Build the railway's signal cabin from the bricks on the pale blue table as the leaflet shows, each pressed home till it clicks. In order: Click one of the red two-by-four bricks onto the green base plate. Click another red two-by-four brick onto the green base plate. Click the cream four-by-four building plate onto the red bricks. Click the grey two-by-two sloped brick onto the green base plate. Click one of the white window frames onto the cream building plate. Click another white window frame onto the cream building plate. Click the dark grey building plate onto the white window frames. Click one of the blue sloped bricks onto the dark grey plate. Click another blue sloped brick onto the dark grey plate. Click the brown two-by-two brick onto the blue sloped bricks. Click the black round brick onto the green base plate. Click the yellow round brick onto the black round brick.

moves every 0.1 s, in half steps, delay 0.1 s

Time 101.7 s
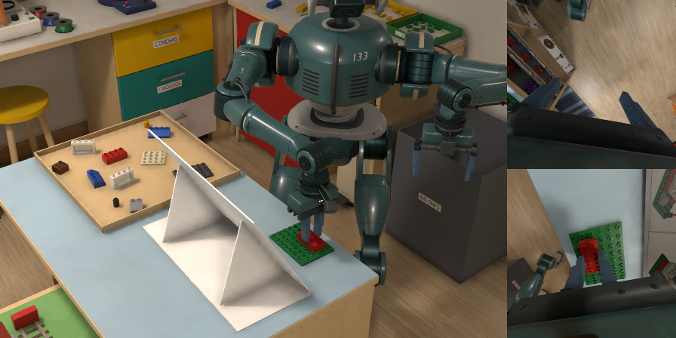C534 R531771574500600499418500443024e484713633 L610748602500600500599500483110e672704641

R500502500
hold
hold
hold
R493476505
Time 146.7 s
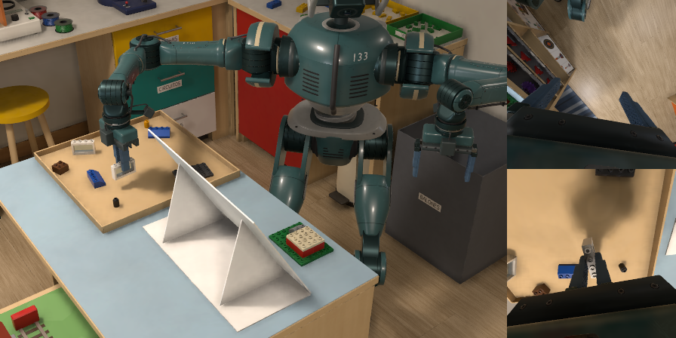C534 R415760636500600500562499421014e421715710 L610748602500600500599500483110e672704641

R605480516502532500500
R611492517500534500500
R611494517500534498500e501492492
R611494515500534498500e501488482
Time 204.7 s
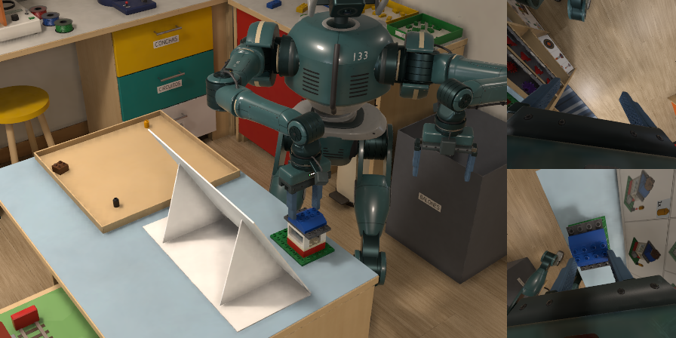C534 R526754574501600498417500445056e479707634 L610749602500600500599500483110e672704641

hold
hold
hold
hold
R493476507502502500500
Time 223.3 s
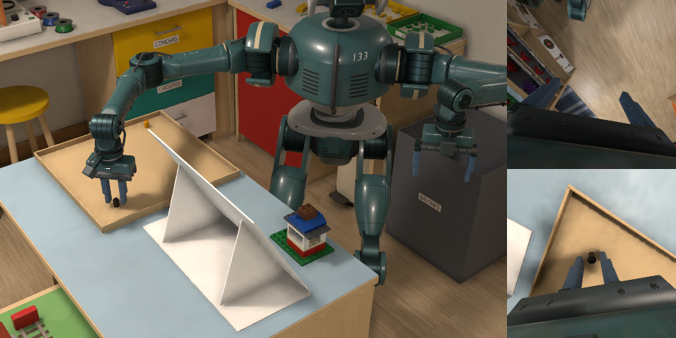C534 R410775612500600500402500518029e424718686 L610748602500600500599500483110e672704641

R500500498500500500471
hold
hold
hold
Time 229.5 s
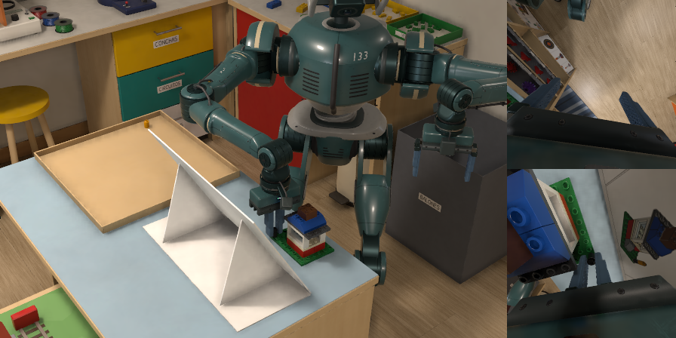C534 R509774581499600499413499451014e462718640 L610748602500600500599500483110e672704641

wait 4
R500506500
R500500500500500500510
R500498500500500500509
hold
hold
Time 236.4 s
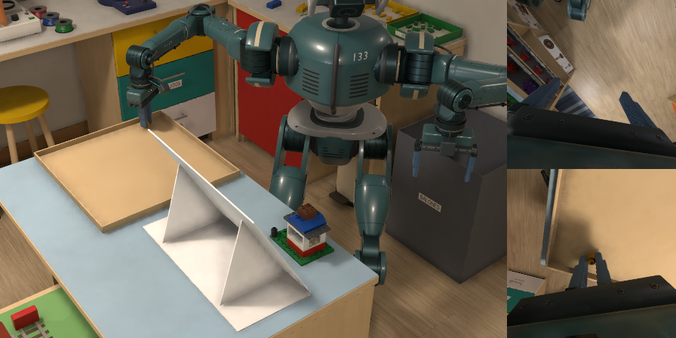C534 R416774711501600500465500406015e457717774 L610749602500600500599500483110e672705641

hold
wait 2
R502474498
R505448493
R521434473502504500500e486488489 Le500500500
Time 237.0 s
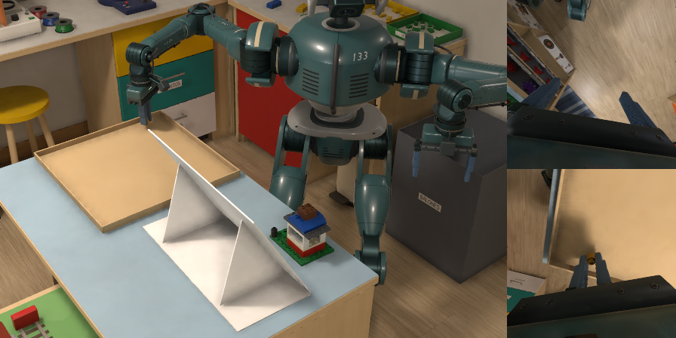C534 R417769710500600500465500406014e456715774 L610748602500600500599500483110e672705641

R538434448500508500500e471490479
R551448428500510500500e457492468
R561466417500512500500e445490454
R564476412500512500500e437494442
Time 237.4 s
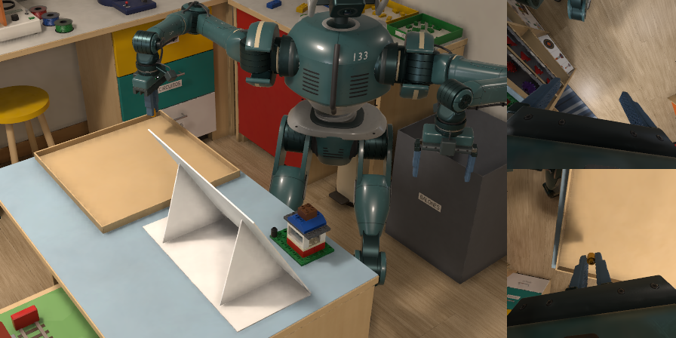C534 R427757696500600500458500409014e448713767 L610749602500600500599500483110e672705641

R564476412500510498500
R564476412498510498500
R564474412498512500500
R564476412498512500500
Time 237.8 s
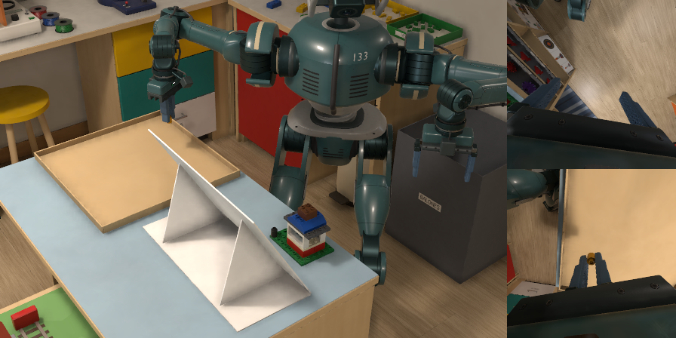C534 R441752676500600500451500413014e433712750 L610748602500600500599500483110e672705641

R562478411500510500500
R563478409500510500500
R565480410498512500500
R565482410498512498500
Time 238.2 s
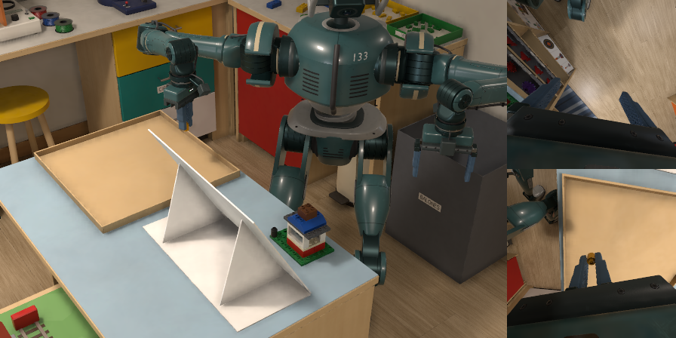C534 R453747659500600500445500416014e424713729 L610748601500600500599500483110e672705641

R564482412498510500500e496510361
R565484410498510500500e508502363 Le498496500
R566486410500510500500e520494372
R566486410500510500500e529482383
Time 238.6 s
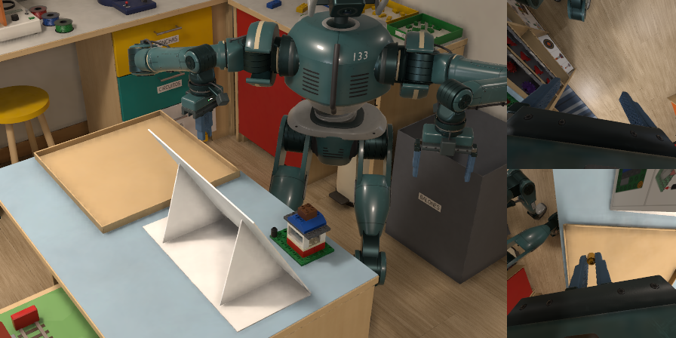C534 R469744637500600500438500422014e423715691 L610749602500600500599500483110e672704641

R566488410498510500500e536468397
R565490410498512500500e542458408
R565492408498512500500e550462411
R565492408498510500500e555472416
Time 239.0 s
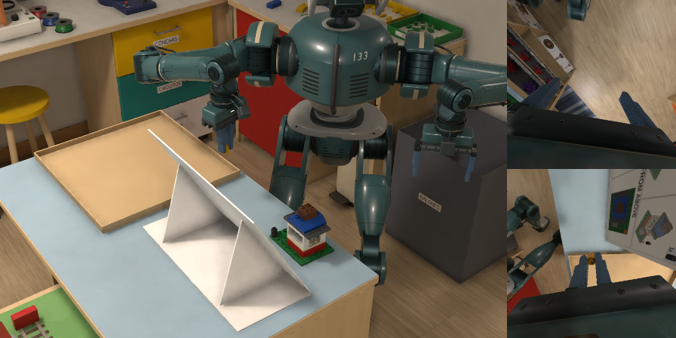C534 R483741618500600501431500427014e433707669 L610748602500600500599500483110e672704641

R565494410498510500500e562468422
R565494410498510500500e567468429
R565494408498510500500
R565496408498510498500
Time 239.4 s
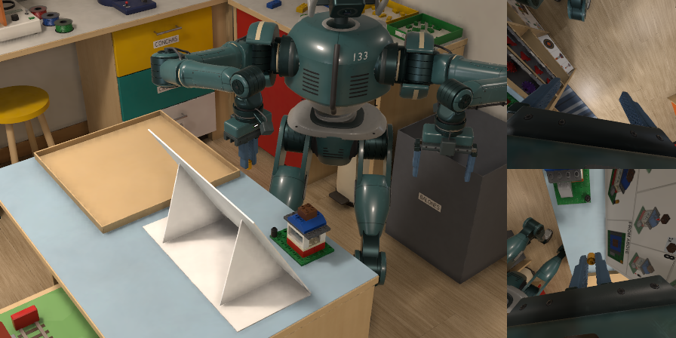C534 R498740598499600500426500433014e448701652 L610748602500600500599500483110e672704641

R562504411498510498500
R549532427498510500500
R535560449498510500500
R517576473498508500500
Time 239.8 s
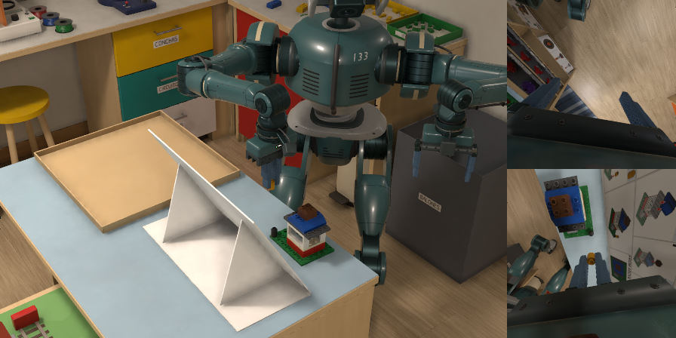C534 R508744584499600500421500438014e461701642 L610749601500600500599500483110e672704641

R504580490498508500500
R498572498498506500500
R498560500500504500500
R498546500500504500500
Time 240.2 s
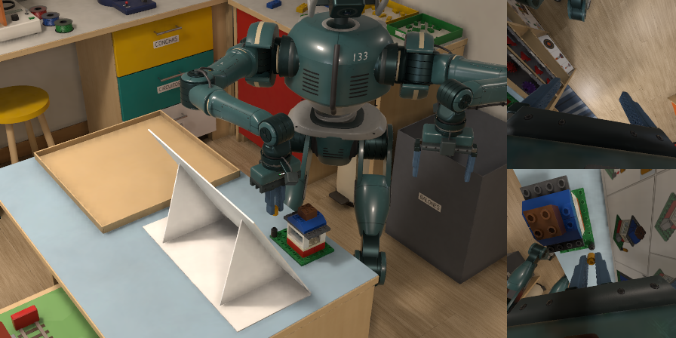C534 R509760581499600500418499443014e463709640 L610748602500600500599500483110e672704641

R500534500
R500522500
R500512500
R500506500
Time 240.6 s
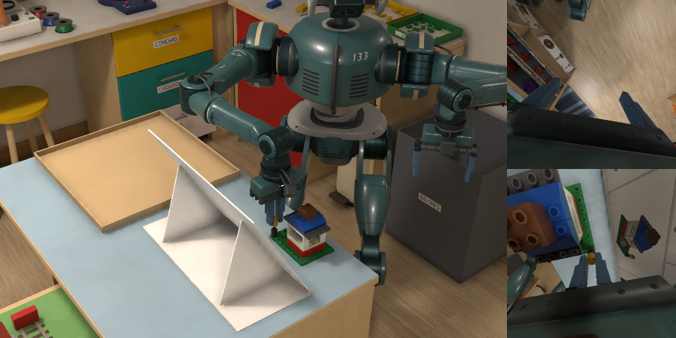C534 R509766581499600499417499444014e462713640 L610748601500600500599500483110e672704641

R500504500
hold
hold
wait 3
R500502498500502500500
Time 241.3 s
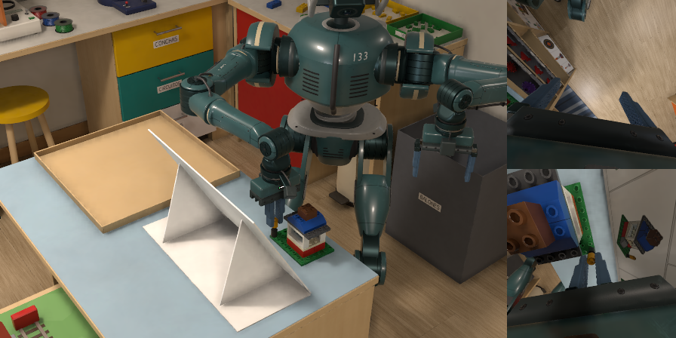C534 R509767581499600500417499444014e462713640 L610748602500600500599500483110e672704641

R501504496
R500506498
R500506502500500498500
R497506504
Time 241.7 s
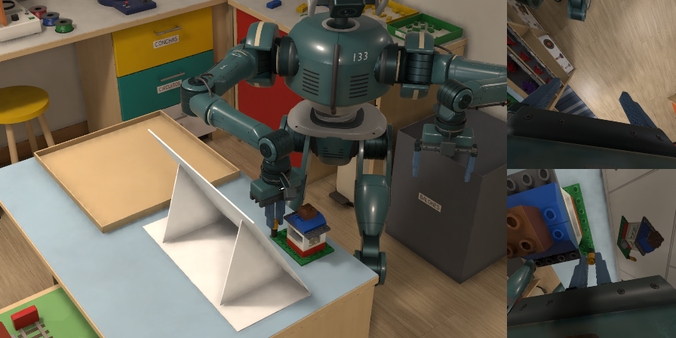C534 R509768581500600500417499444014e462713640 L610748602500600500599500483110e672704641

hold
R500504502
R500506502
R500510502
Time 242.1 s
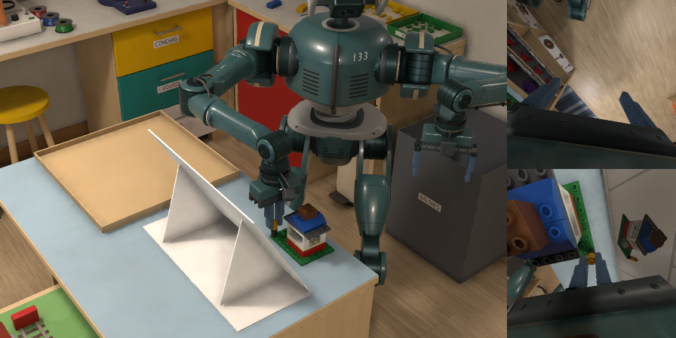C534 R509769581500600499417500444014e462714640 L610748602500600500599500483110e672704641

R500516502
R500516500
hold
hold
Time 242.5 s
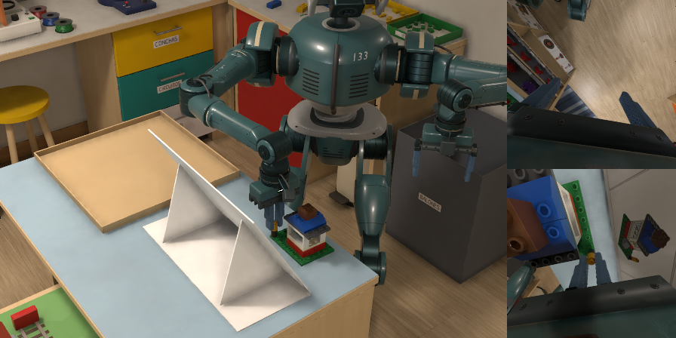C534 R509769581500600499417500444014e462714640 L610748602500600500599500483110e672704641

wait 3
R500512500502500500500
hold
hold
R500506500
R500500500500500500510
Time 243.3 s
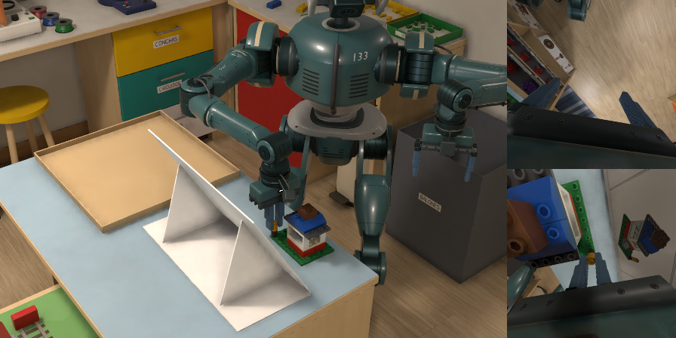C534 R509769581500600500417500445014e462714640 L610748602500600500599500483110e672704641

R500500500500500500509
R500498500
hold
hold
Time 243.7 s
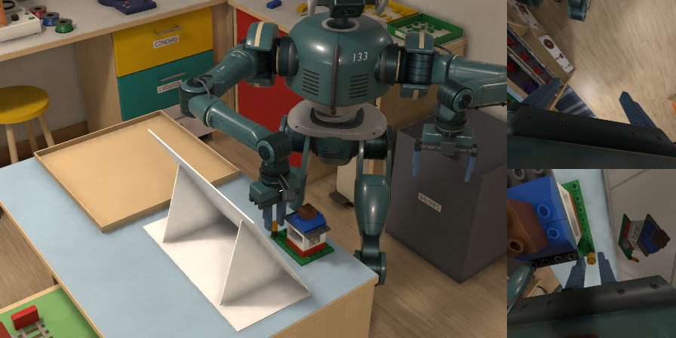C534 R509769581500600500417500445023e462714640 L610748602500600500599500483110e672704641

hold
R500470500
R500438500
R500410500
R499396504
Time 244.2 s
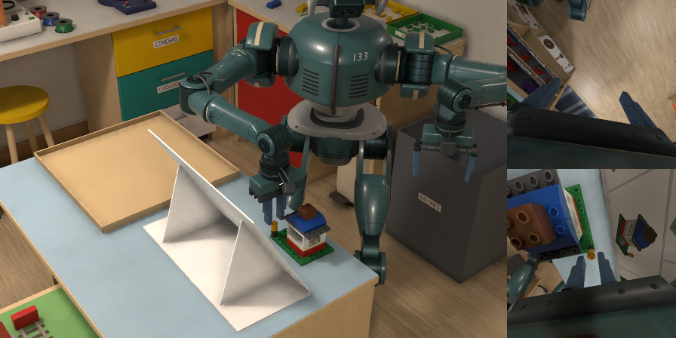C534 R509760581500600500417500445023e462709640 L610748602500600500599500483110e672704641

R499394520
R497400538
R494412560e471450529
R493424576e463442540
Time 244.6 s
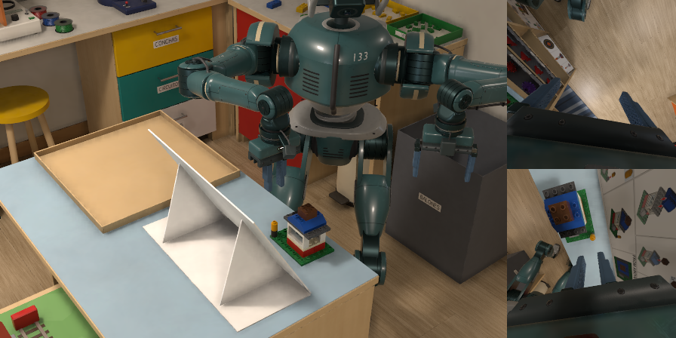C534 R509738587500600499417500445023e459698644 L610748601500600500599500483110e672704641

R492436578e464446542
R494444570502500500537e472448542
R495458554e482460531
R497470538
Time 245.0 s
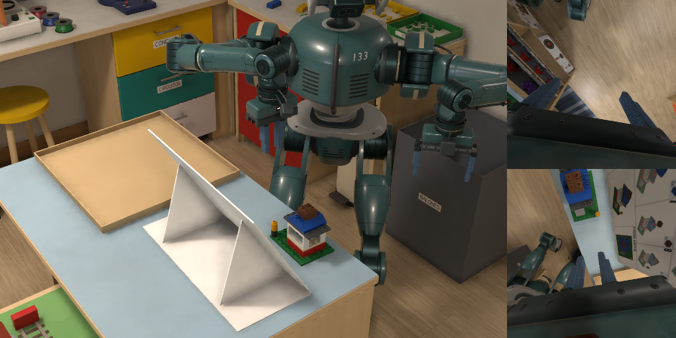C534 R507724603500600499417500445034e453687653 L610749602500600500599500483110e672704641

R499486518
R499496504
hold
R500500500
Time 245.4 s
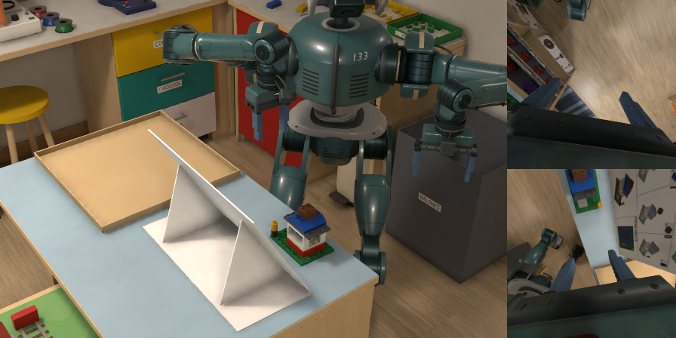C534 R507721606500600500417500445060e452686654 L610748601500600500599500483110e672704641

hold
hold
hold
hold
